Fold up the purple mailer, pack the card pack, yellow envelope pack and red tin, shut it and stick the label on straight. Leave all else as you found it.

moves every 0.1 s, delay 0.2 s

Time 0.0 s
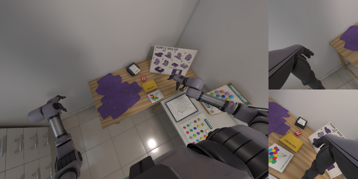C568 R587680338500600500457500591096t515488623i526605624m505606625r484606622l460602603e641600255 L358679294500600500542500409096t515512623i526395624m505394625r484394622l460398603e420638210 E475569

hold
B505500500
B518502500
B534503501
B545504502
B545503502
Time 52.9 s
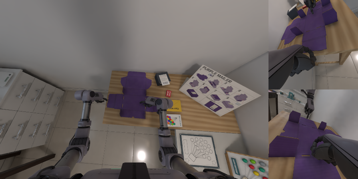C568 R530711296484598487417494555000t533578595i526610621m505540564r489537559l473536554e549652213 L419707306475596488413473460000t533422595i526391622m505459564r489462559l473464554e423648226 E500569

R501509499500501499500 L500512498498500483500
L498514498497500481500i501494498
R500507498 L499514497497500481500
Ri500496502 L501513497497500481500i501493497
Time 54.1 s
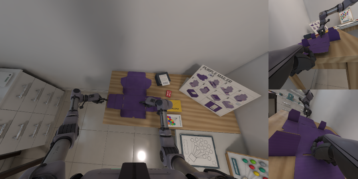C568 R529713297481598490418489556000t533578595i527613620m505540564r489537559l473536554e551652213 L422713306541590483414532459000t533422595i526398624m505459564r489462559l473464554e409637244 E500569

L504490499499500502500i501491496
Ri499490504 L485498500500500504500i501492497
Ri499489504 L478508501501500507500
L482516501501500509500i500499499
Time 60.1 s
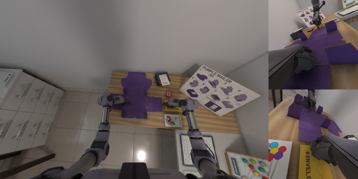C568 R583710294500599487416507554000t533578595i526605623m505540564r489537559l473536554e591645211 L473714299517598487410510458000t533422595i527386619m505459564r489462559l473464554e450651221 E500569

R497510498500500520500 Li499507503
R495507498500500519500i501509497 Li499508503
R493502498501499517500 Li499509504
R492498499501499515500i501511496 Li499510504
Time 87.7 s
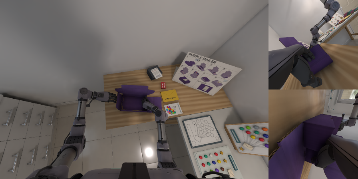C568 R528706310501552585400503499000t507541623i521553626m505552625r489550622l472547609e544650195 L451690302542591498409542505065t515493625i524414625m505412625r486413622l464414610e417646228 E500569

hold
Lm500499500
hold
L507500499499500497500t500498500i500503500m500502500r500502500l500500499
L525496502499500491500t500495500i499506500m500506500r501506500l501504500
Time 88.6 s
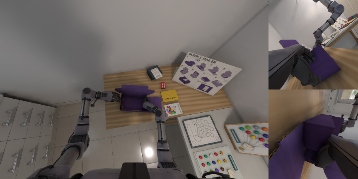C568 R528706310501552585400503499000t507541623i521553626m505552625r489551622l472547609e544650195 L463688303555583497417555505050t515487625i523421625m505422625r486421622l465421611e422647230 E500569

L520517497500500495500t500497499i500501500r500503500l500501500
L512520497500500499500t501488498i500505499m500503499
L505520497500500503500t500499500i500499500m500499501
L502520497500500505500m500499501
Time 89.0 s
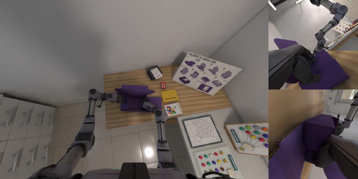C568 R528706310501552585400503499000t507540623i521553626m505552625r489550622l472547609e544650195 L473693302564576496424565505040t515481624i523426625m505426624r487424622l466423610e429648232 E500569

L502519497500500508500t500505501i500497501m500499501
L503517497500500514500
L503516497500500519500t500501500m500501500
L504513497501500521500
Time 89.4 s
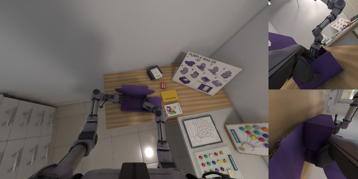C568 R528706310501552585400503499000t507541623i521553626m505552625r489550622l472547609e544650195 L474701302558582496418558505043t515481624i523423626m505423626r487424622l466424610e432648233 E500569

L504511498501500521500i500502500m500502500
L503509498501500522500i500502500m500502500
L502507498501500522500i500503500m500502500
L502505498501500520500m500502500
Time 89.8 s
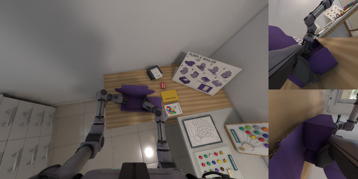C568 R528706310501552585400503499000t507541623i521553626m505552625r489551622l472547609e544650195 L475706302531595498405531506043t515482624i523423626m505424626r487424622l466424610e442650231 E500569

L501503498501500517500
L500501498501500510500i500502499
Li500501499m500501499
L499501498
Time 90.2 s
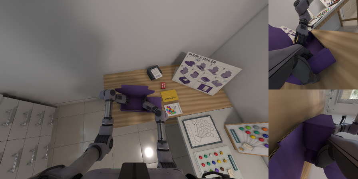C568 R528706310501552585400503499000t507541623i521553626m505552625r489551622l472547609e544650195 L475708302505600499400505506042t515482624i523425626m505425626r487424622l466424610e456649229 E500569

hold
L500501498500501501500t500498500i500499500r500503500l500501500
L499501498500506501500t500495500m500500501r500505500l501503500
L499501498500509502500r500505500
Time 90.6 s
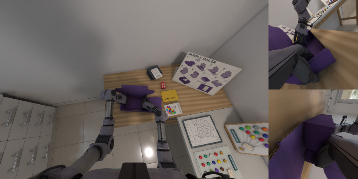C568 R528706310501552585400503499000t507541623i521553626m505552625r489551622l472547609e544650195 L475708302504600500400504506042t515482624i523425625m505425625r487425622l466424610e457649229 E500569

L498501498t500495500r500506500l501503500
L498501498t500496500i500499500m500500499r500500499l501504500
L497501498t500496500
L497501498t500496500r500499500l501504500
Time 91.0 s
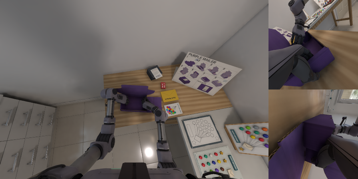C568 R528706310501552585400503499000t507541623i521553626m505552625r489551622l472547609e544650195 L474708302502600500401502514036t515476624i523423625m505425626r487429622l467428610e458649231 E500569

L497501499t500496500l501505500
L497500499t500496500m500500501l501506500
L497500498t500496500m500500501l501506500
L497501498500500499500t500497500r500500499l500502500
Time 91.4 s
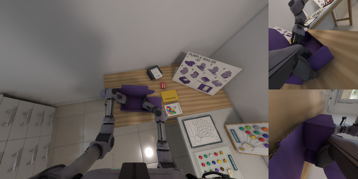C568 R528706310501552585400503499000t507541623i521553626m505552625r489551622l472547609e544650195 L473708302502600500401502514033t515471624i523422625m505424625r487427622l468433610e457649231 E500569

L497501498502500495500t500497500m500500499
L496501497505500492500t500496500
L496501496507501490500t500499499i500501500m500502499l499494499
L496501497508501490500t501483494i499510499m500507499r500502500
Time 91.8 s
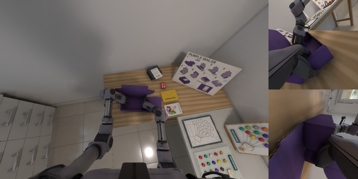C568 R528706310501552585400503499000t507541623i521553626m505552625r489551622l472547609e544650195 L473708303506600502401506515030t515468625i523422625m505423625r487427621l468434610e455649231 E500569

L497501497508500491500t504469485i499519497m500511498r500504500
L497501497507500493500t505463479i498523494m500512496r500505499
L501500497t505469481i499516495m500507497r500505499l500501500
L505500497501501498500t505472484i499514496m500507499r500504499l500502500
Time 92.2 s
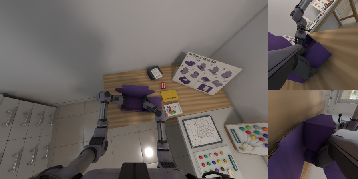C568 R528706310500552586400503499000t507540623i521554626m505552624r489550622l472547609e545650195 L471708302519597513403516517010t515457621i522432624m505432624r487430621l467429609e448651226 E500569

Lr500503500l500502500
Lt505472484i499514496r500503500l500502500
L504500498500500498500t506470483i499515495m500506498r500503500l500502500
L502501498500500496500r500503500l500502500
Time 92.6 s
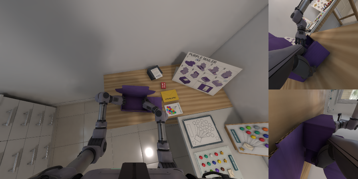C568 R528706310500552586400503499000t508540623i521554626m505552624r489550622l472547609e545650195 L471708302520597515403517518003t515454620i522435624m505436623r488435620l467431609e446651225 E500569

L500501499500501495500r500503500l500502500
Ll500502500
Lm500507497l500502500
Lt505471482r500501500l500502500
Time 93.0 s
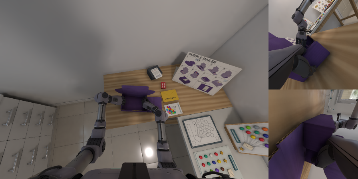C568 R528706310501552586400503499000t508540623i521553626m505552625r489550622l472547609e544650195 L470708302523596515404520518003t515454621i522435624m505436623r488437621l468433609e444651225 E500569

hold
hold
L500499499499501496500
L500499499499501494500
hold
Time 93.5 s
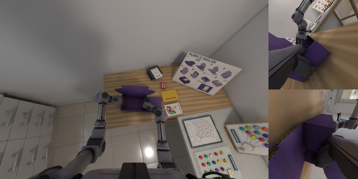C568 R528706310501552586400503499000t508540623i521553626m505552625r489550622l472547609e544650195 L470708302523596515404520518003t515454621i522435624m505436623r488436621l468435609e445651225 E500569

hold
L500498499
Lt505471483i499514495
hold
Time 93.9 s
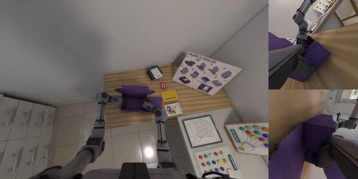C568 R528706310501552586400503499000t508540623i521553626m505552625r489550622l472547609e544650195 L470708303525596515404522518003t515455621i522435624m505436623r488436621l468435609e444651225 E500569

hold
L499499499499502494500
L499499499499503492500
L499498499
Li499513496m500507496r500501499
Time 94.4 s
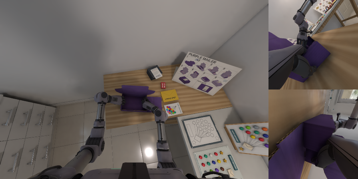C568 R528706310501552586400503499000t508540623i521553626m505552625r489550622l472547609e544650195 L470708303527595514405524518004t515455622i522436623m505437623r488437621l468435609e443651226 E500569

hold
hold
L500500497508500503500t504478489i500509498m500505497r500503499
L501501495517498510500t503485494i500505500m500503498l500499500
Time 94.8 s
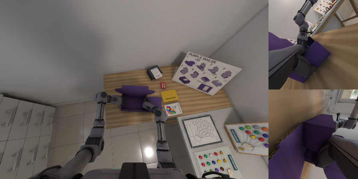C568 R528706310501552586400503499000t508540623i521553626m505552625r489550622l472547609e544650195 L471708303527595514405525518004t515455622i522436623m505437623r488437621l468435609e442651226 E500569

L502501494520497509500t501493497i500502500m500503498r500502499
L501502494520498505500t501496498i501501500m500502498
L501503494520498503500t500497499i501499500m500502499r500501500
L501503494520498502500t500496499i501500500m500502500
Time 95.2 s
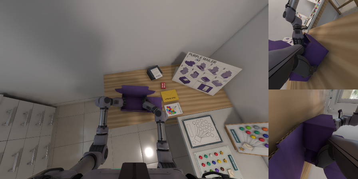C568 R528706310501552586400503499000t508540623i521554626m505552625r489550622l472547609e544650195 L470708303514592537402508518005t516455622i522434624m505436623r488437621l468434609e449652216 E500569

L500504495518498502500t500496499i501499500m500501500
L500505495517498501500t500497499
L500508494514499500500
L500511493512500500500t500498499i500501500m500501500
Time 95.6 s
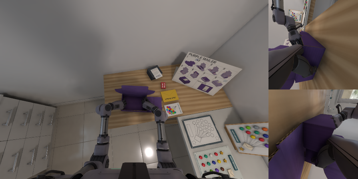C568 R528706310501552586400503499000t508540623i521553626m505552625r489550622l472547609e544650195 L471708303510579561401500516006t516456622i522433624m505435623r488437621l468434609e452651203 E500569

L500513491511501501500t500496498m500499501r500500501
L499515490510501501500t500497499
L499517490509501501500m500499501
L500518489509502501500
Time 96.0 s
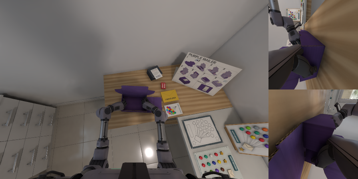C568 R528706310501552586400503499000t508540623i521553626m505552625r489550622l472547609e544650194 L471707304509571570401498514007t516456622i522434624m505435624r488436622l468434609e452651198 E500569

hold
L500519490
hold
hold
R500508495503498500500t507522491i499487494m500495497r500497499 L500516490507503501500t501487495i500505499m500503499
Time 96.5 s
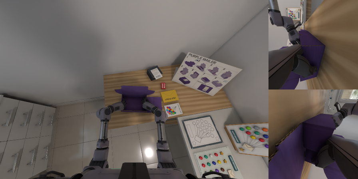C568 R528706310501552586400503499000t507541623i521553626m505552625r489550622l472547609e544650194 L471707303508570571401499513007t516456622i522434624m505434625r488436622l468434609e452651197 E500569

R500503496501499500500t501500500i500499500m500499500r500499500 L500514491506502500500t503474486i499513496m500507497r500501499l500501500
R500500497502499500500t500499500i500501500m500501500r500501500l500501500 L500512493507502500500t505466479i499518494m500509497r500502499l500502500
R500498498502499500500i500501500 L501510493506502501500t505467479r500503499l500502500
R501491498i500501500m500501500r500501500l500502500 Lt506467479m500509497r500506498l500502500
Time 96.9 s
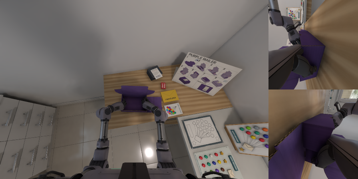C568 R528706310501553585400503499000t507539623i521554626m505553625r489551622l472547609e544650195 L470707303508571570401499512004t516455622i522435624m505435624r488436622l468434609e452651197 E500569

R501483497t500500499i500501500m500501500r500501500l500502500 L501510494t506467479i499518494l500502500
R502475496t500496500i500505500m500505500r500505500l499505500
R505471496499500500500t504491501i501509499m500509500r499511500l498512501 Ll500502500
R512479495493501501500t506489501i501511499m500511500r499509499l497514501
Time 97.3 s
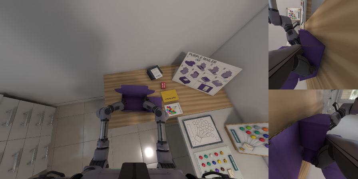C568 R528701310500552585400503499003t507537623i521556626m505554625r489552622l472549609e543649194 L470706303508571570401499513003t515453622i522435624m505435624r488436621l468437609e452651197 E500569

R520490493486501501500t505489501i501511500m500511501r499510499l497515501
R526495492482501501500t503489500i501510500m500511500r499510500l497515500 Ll500501500
R526496492482501500500t502489500i501510500m500511500r499512500l497513500
R526497492482501500500t501489500i501510500m500511500r499513500l497512500
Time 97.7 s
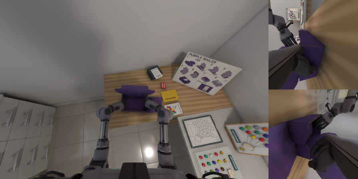C568 R533692308501560580400502499026t513526624i522568625m505566625r488563621l468564610e545649193 L471707303508570571401499513003t515454622i522435624m505435624r488436621l469437609e452651197 E500569

R525496493482501501500t501489500i501510500m500511500r499513500l498508500
R526496493482501501500t500490500i501509500m500510500r499512500l498509500
R525497493483501501500t500494500
R525497492483501501500
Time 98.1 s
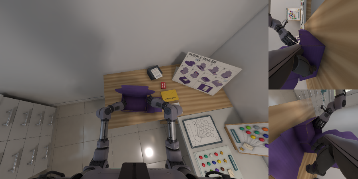C568 R544691305501580561400501500053t515513624i524581626m505580625r486580622l465580610e558651198 L471707303508570571401499513003t515454622i522435624m505435624r488436621l469437609e452651197 E500569

R526496493482501500500
R526497493481501500500
R525497493482501501500
R525497493483501501500
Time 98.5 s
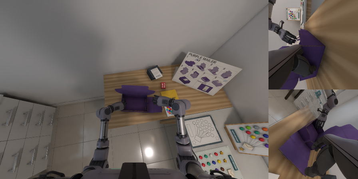C568 R555689301501592538400500501065t514507624i524586625m505587625r486587621l464586610e574650206 L471707303508570571401499513003t515454622i522435624m505435624r488436621l469437609e452651197 E500569

R526498493483501501500
R532504493484501500500
R538511493486501500500
R537521495492501500500
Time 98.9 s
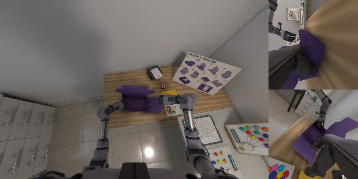C568 R566688298500599513400500503065t514507624i524586625m505587625r486587621l464586610e587646214 L471707303508570571401499513003t515454622i522435624m505435624r488436621l469437609e452651197 E500569

R532530497497501500500
R517536497499500500500
R502535497
R490522498
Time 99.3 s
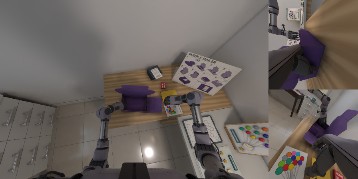C568 R581697296500600500400500504065t514507624i524586625m505587625r486587621l464586610e596642219 L471707303508570571401499513003t515454622i522435624m505435624r488436621l469437609e452651197 E500569

R486508498500500500500
R485499499501500505500 Ll500500499
R487496498501500511500
R487493498500500519500
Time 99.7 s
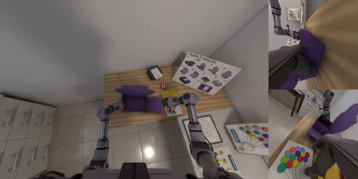C568 R579706296499600499400499504065t514507624i524586625m505587625r486587621l464586610e590644221 L471707303508570570401499513003t515454622i522435624m505435624r488436621l469437609e452651197 E500569

R482490498500500525500
R471480498501500523500m500505500
R459470499501500518500
R450472500500500510500m500503500
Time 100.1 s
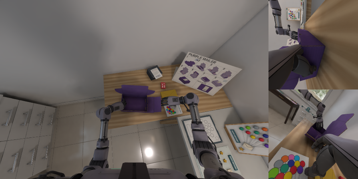C568 R573702296474596501404474504064t514507624i524586625m505584625r486587622l464586610e595642222 L470707303508571570401499513003t515454622i522435624m505436624r488436621l468436609e452651198 E500569

R449479500
R466488499
hold
Rm500501500
